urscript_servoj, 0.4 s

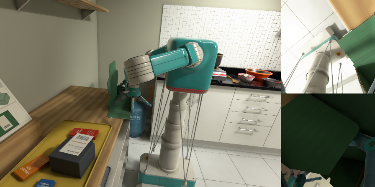R joints 49 52 -75 98 -65 34 23, 404 -98 842, -2 78 -62, -100 -3 0, 126, tips 0 -102 103, 38 0 122, 0 101 103, -64 0 123. L joints 63 63 -82 133 -111 82 94, 304 246 884, 0 8 -100, 99 14 1, 126, tips 0 104 100, 104 0 100, 0 -104 100, -103 0 101. Torso joints 485. Base. Camera 201 1055 1303, 7 -93 -37, -99 -10 7
servoj([0.8595, 0.9024, -1.3113, 1.7071, -1.1431, 0.5872, 0.4030]) # right
rq_move(0) # right
set_thumb([0.000, -0.102, 0.103]) # right
set_index([0.038, 0.000, 0.122]) # right
set_middle([0.000, 0.101, 0.103]) # right
set_ring([-0.064, 0.000, 0.123]) # right
servoj([1.1008, 1.0976, -1.4251, 2.3221, -1.9323, 1.4266, 1.6321]) # left
rq_move(0) # left
set_thumb([0.000, 0.104, 0.100]) # left
set_index([0.104, 0.000, 0.100]) # left
set_middle([0.000, -0.104, 0.100]) # left
set_ring([-0.103, 0.000, 0.101]) # left
set_torso([0.485])
set_base([0.000, 0.000, 0.0000])

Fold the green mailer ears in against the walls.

servoj([0.8401, 0.8834, -1.3013, 1.6803, -1.1268, 0.5969, 0.3682]) # right
set_thumb([0.000, -0.101, 0.104]) # right
set_index([0.054, 0.000, 0.122]) # right
set_middle([0.000, 0.101, 0.104]) # right
set_ring([-0.065, 0.000, 0.123]) # right
servoj([1.0759, 1.1629, -1.4451, 2.3499, -1.9599, 1.4047, 1.5337]) # left
set_thumb([0.000, 0.105, 0.099]) # left
set_index([0.105, 0.000, 0.100]) # left
set_middle([0.000, -0.105, 0.098]) # left
set_ring([-0.105, 0.000, 0.100]) # left
set_base([0.000, 0.000, 0.0005])
